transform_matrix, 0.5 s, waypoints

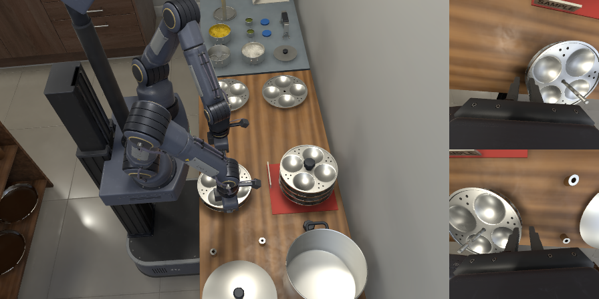R 316 -296 92, -4 5 -100, 10 -99 -6, 21. L 304 -86 93, 0 -7 -100, 5 -100 7, 19. Base. Camera 364 -916 1276, -4 58 -81, 100 -4 -7
right matrix: 0.994 0.104 -0.040 0.316 0.106 -0.993 0.053 -0.296 -0.034 -0.057 -0.998 0.092; gripper: 0.021
left matrix: 0.999 0.048 0.001 0.304 0.048 -0.997 -0.066 -0.086 -0.002 0.066 -0.998 0.093; gripper: 0.019
base: 0.000 0.000 0.000

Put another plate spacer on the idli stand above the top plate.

right matrix: 0.793 0.490 -0.361 0.391 0.448 -0.872 -0.199 -0.369 -0.412 -0.004 -0.911 0.081; gripper: 0.042
left matrix: 0.998 -0.062 -0.001 0.377 -0.062 -0.996 -0.068 0.014 0.003 0.068 -0.998 0.102; gripper: 0.022
